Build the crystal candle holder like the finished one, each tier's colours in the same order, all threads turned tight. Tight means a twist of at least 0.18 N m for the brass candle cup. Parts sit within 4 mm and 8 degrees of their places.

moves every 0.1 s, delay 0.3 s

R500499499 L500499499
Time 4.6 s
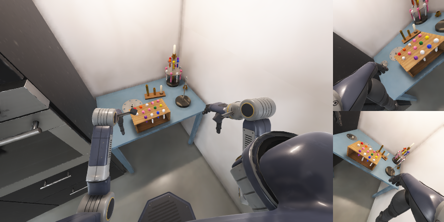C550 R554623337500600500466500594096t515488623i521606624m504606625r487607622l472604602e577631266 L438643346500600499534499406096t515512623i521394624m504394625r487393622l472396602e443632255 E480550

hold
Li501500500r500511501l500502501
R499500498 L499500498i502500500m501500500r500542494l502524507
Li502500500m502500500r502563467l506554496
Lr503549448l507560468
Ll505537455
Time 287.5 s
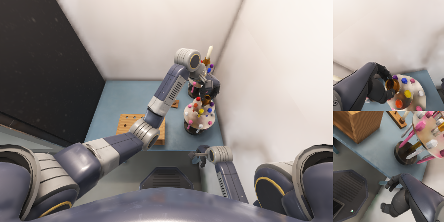C559 R548684280500591458500542591041t515519624i524575626m507574625r490540566l478539560e556619201 L548619340505599488406500465024t514472624i524433625m505433625r490457556l478458551e479611291 E500559

hold
L497499501
L498499501
hold
L498500500
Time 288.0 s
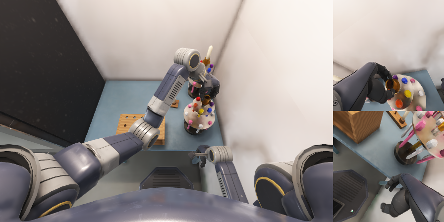C559 R548684280500591458500542591041t515519624i524575626m507574625r490540566l478539560e555619201 L548619340504599487406500466024t515472624i524432625m505433625r490457556l478458551e479611291 E500559

L498501500
hold
L498501501
L498500502
L499499502
L499500501
L499500500t499487497i499509498m501504500
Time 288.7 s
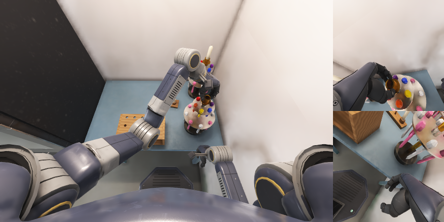C559 R548684280500591458500542591041t515519624i524575626m507574625r490540566l478539560e556619201 L548619340505599487406500466024t515472624i524432625m505434625r490457556l478458551e479611291 E500559

L499501500
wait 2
L500501501
L500500502
L500499502
L501498502
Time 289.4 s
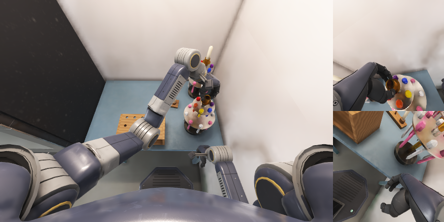C559 R548684280500591458500542591041t515519624i524575626m507574625r490540566l478539560e556619201 L548619340505599487406500465024t515473625i524433625m506434626r490457556l478458551e480611292 E500559

L501498500
L500499500
L500500500
hold
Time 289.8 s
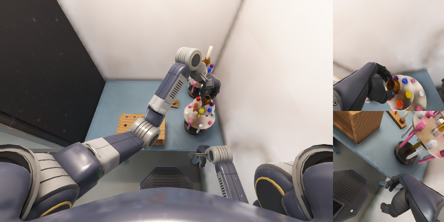C559 R548684280500591458500542591041t515519624i524575626m507574625r490540566l478539560e556619201 L549618340504599487406499465025t515474625i524434625m506435626r490457556l478458551e480610292 E500559

L499501499
L500501500
L502499500
L501499499
L500500499
